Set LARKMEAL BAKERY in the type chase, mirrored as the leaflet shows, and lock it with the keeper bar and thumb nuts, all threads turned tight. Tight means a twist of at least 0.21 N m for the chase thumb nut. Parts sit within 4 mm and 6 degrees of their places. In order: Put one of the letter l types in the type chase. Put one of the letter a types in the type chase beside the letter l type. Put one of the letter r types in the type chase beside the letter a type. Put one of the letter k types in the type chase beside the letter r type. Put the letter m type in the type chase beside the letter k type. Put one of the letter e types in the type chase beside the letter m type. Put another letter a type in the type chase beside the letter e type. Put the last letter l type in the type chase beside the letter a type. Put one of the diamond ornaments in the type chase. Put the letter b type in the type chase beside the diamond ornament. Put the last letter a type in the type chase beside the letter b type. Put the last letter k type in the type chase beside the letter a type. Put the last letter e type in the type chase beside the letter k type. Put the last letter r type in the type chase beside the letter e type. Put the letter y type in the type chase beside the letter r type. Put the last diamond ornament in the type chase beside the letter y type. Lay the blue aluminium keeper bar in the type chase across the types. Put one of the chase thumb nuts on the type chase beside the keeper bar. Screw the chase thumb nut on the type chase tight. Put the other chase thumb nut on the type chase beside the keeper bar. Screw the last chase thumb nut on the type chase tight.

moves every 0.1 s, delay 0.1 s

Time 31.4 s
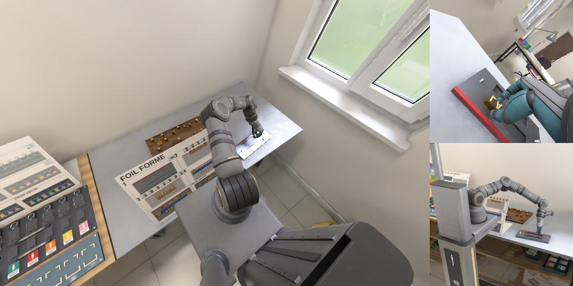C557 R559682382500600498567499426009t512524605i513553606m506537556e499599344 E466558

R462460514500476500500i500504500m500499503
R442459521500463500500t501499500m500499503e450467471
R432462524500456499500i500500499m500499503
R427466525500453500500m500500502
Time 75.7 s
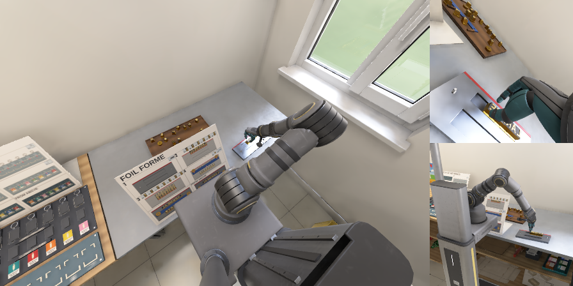C557 R545678373499600500436499577011t513523605i513556606m505537556e558568309 E466558

R424484523500480500500m500499503
R419491525500474500500m500500502
R418494525500469500500i500499500m500500502
R417498525500461500500m500500502
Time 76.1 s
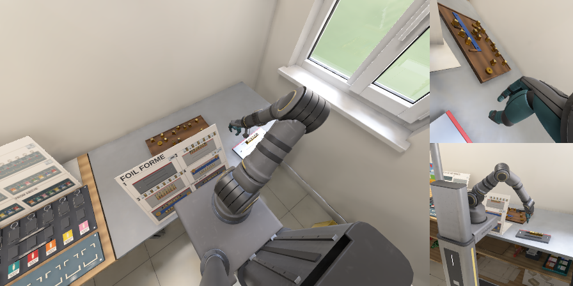C557 R522671380499600500421499562013t513521604i513558605m505536560e548564316 E466558

R418500525500454500500
R420503524501450500500m500501501
R427505522501450500500m500501501
R444509517501460500500
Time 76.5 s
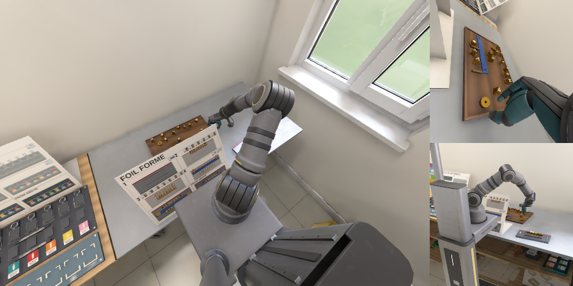C557 R494671388499600499401499516013t513521604i513557605m505536562e535571331 E466558

R463513511501473499500
R482511506501487499500
hold
R498502500500499500500
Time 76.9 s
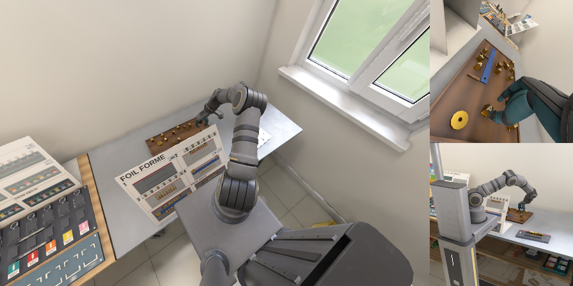C557 R479675392500600500402500478013t513521604i513557605m505537562e525583341 E466558

R500500500
hold
hold
R500503500
R500507500
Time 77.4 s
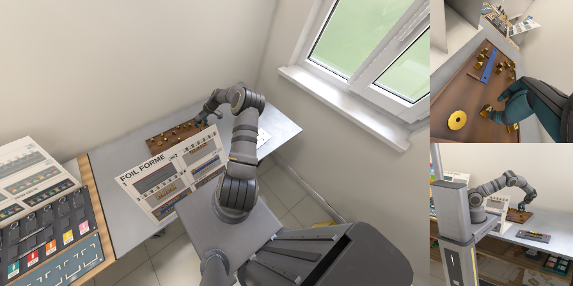C557 R478675392500600500403500477013t513521604i513557605m505537562e524584341 E466558

R499514501500500501500
R499519501
R499519501
R500515500
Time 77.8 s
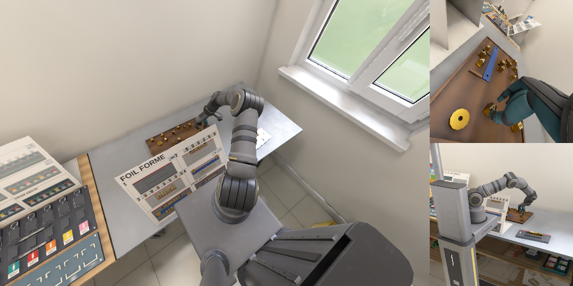C557 R478680393499600500403499477013t513521604i513557605m505537562e524586342 E466558

R500508500
R500504500
hold
R500500500
